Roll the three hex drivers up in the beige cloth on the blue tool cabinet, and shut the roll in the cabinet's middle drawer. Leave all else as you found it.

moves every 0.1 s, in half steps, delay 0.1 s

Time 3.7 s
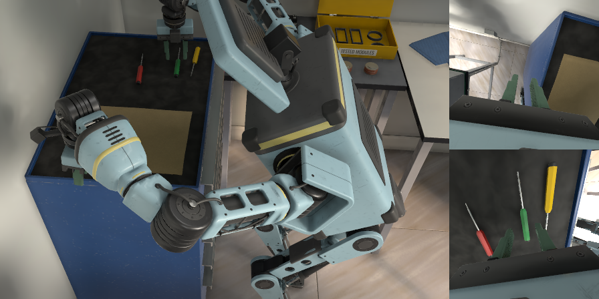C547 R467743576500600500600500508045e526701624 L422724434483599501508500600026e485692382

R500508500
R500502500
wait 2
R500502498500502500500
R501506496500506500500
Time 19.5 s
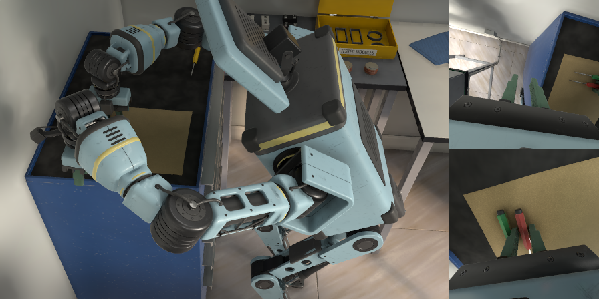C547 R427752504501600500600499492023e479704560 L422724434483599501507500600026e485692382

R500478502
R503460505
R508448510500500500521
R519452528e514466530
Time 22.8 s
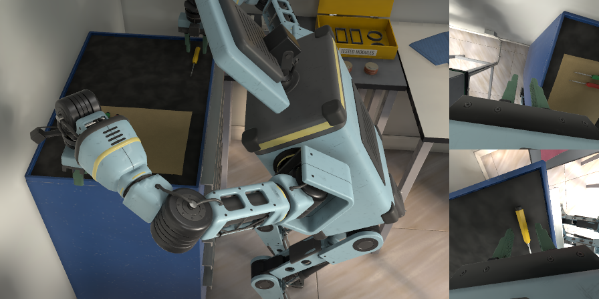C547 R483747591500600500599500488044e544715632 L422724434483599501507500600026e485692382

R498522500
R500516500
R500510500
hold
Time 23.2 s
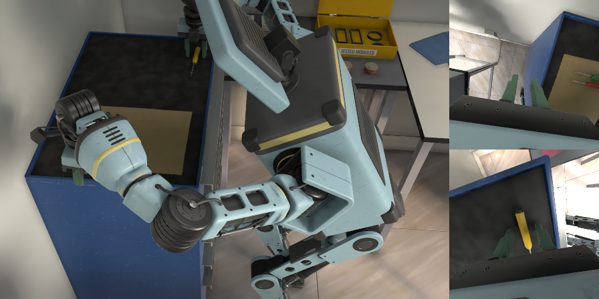C547 R483752592500600501599500488044e545716632 L422724434483599501508500600026e485692382

hold
R500500500498500500464
hold
R500500502500500500500
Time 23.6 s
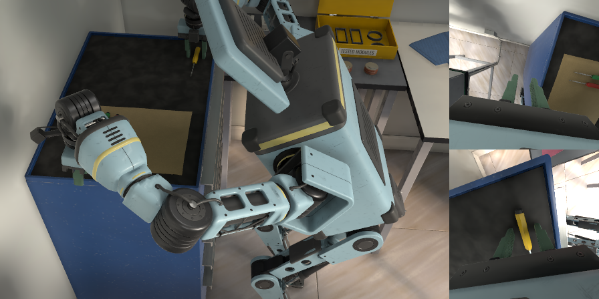C547 R483752592500600500599500488034e545717632 L422724434483599501507500600026e485692382

hold
hold
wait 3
R500490498
R500478498e496488497
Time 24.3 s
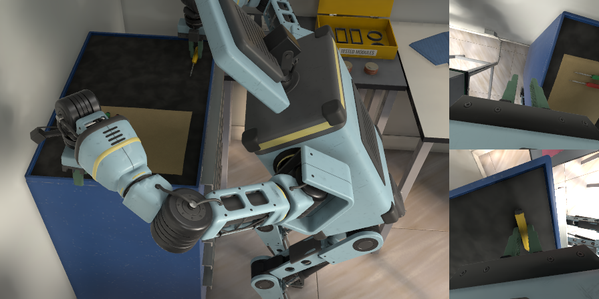C547 R483752592500600500599500488015e545717632 L422724434483599501507500600026e485692382

R498460498e493480496
R497448493
R489452475
R475462454
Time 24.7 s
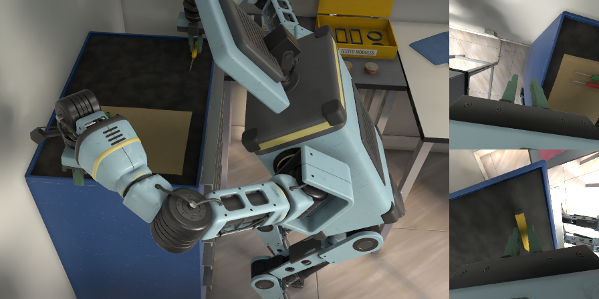C547 R482746591500600500599500488015e543713632 L422724434483599501507500600026e485692382

R461476431500498500500
R454488415
R450494408500498500500
R450494408e416468452
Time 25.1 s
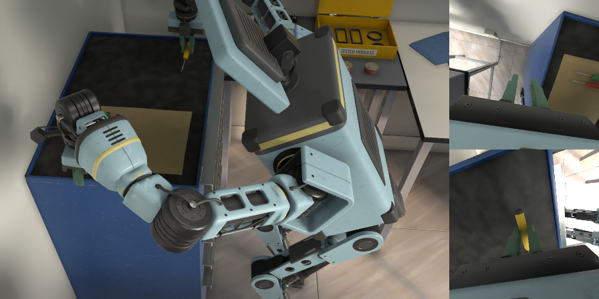C547 R475739577501600500599499488015e530707626 L422724434483599501507500600026e485692382

R450494406e421466447
R450492406500498502500e424468441
R450494408e428472436
R450498408
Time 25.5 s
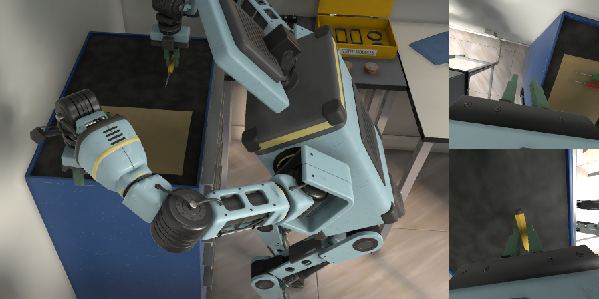C547 R464738557501600501599499489015e512700615 L422724434483599501507500600026e485692382

R450502408498498500500
R450506408
R450508406500498502500
R450508406
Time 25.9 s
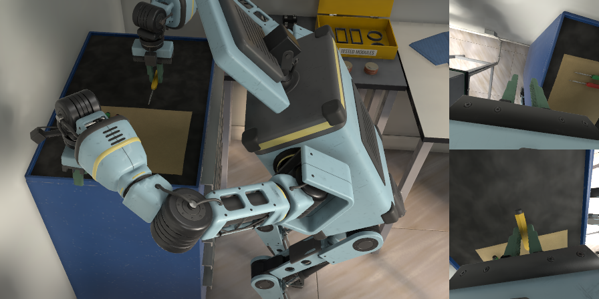C547 R453738537501600500600499490015e497697599 L422724434483599501507500600026e485692382

R450510408500498502500e453494413
R449510410e460494410
R451510412500498502500
R456516419
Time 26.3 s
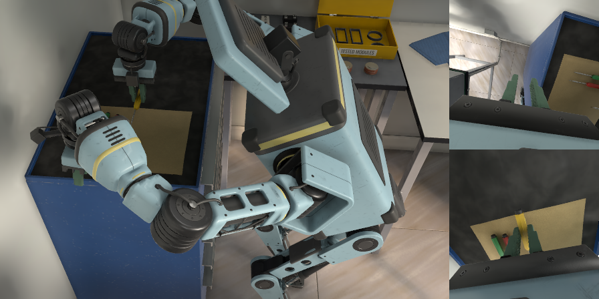C547 R444740520501600500600500492015e486696580 L422724434483599501507500600026e485692382

R468528440
R479538463
R489542483
R497538495
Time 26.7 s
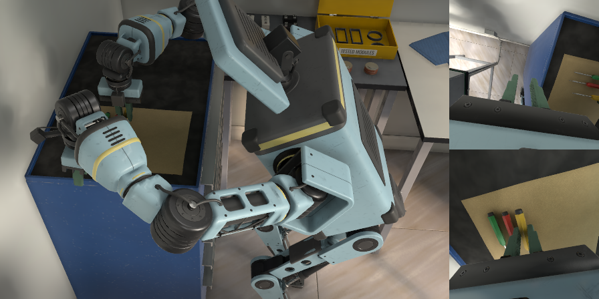C547 R435745504500600500600500492015e481699565 L422724434483599501507500600026e485692382

R500526500
R500514502
hold
R500502500500498500510
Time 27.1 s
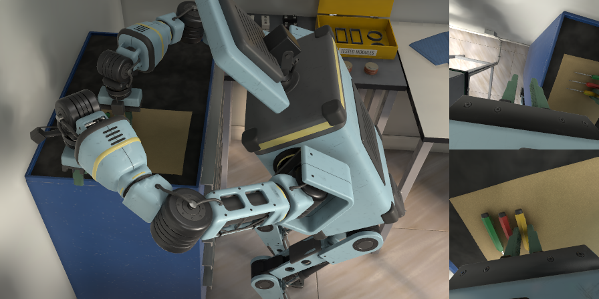C547 R435751503500600500600500492015e480702565 L422724434483599501508500600026e485692382

R500500500500498500509
hold
hold
hold
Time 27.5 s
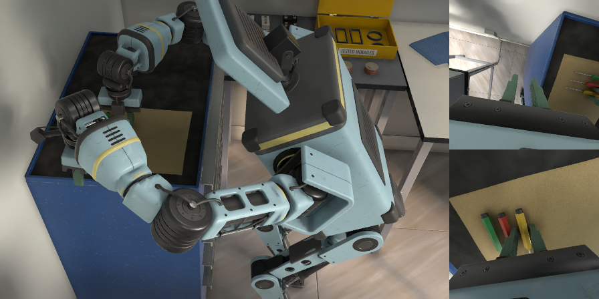C547 R435752503500600500600500493024e480702565 L422724434483599501507500600026e485692382

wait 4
R500490500 L496502507500500502500
R500480500 L492506519499500504500
R500464502 L485512534501500506500
R497452504500494502500 L478518546500500508500
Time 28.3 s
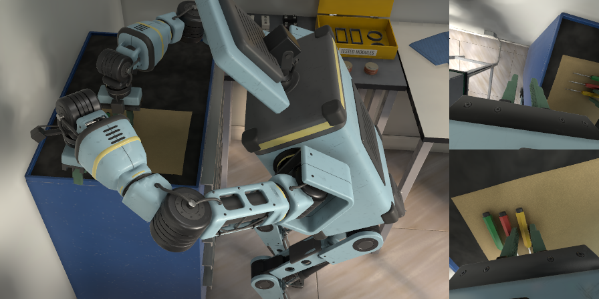C547 R435750503500600500600500493024e480701565 L421724436482598501507500600026e484692383

R488454508503480505500 L474520554502500511500
R479468514506462509500 L474522558501500513500
R465484519507446514500 L474522558501500513500
R460494526509434516500 L476522558500500510500e482500539
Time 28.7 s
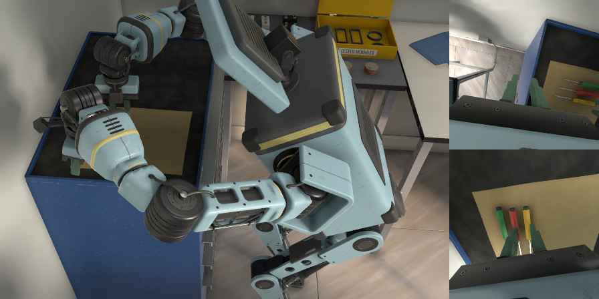C547 R432741505496600502600504508024e481697564 L416728447475597502507500600026e480694389

R457500528510430519500 L474524556500500510500e484500538
R455500527510428519500 L474526556501500513500
R456502526515428517500 L474528554501500513500
R456504526519428518500 L476528554500500510500
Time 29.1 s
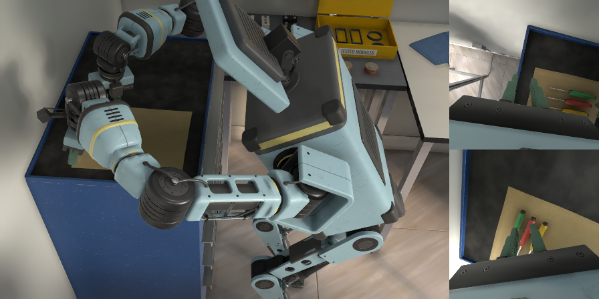C547 R423740510482598503582514556024e482698568 L411734459467594502507500600026e476695397

R458506526523430517500e505498515 L477530552500500510500
R457506528525432517500 L478530548502500511500
R460506524523436517500 L484532536500500508500
R465510521521442515500 L489536522501500504500
